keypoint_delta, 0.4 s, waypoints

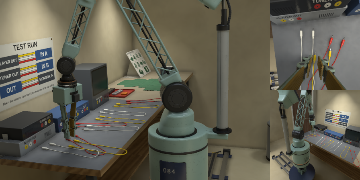R -345 557 1547, -6 100 4, 57 0 82, 22. Base. Camera 1434, -1 23 97, 100 5 0

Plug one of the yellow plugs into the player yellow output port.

R504549498505500494504501495 B500500500
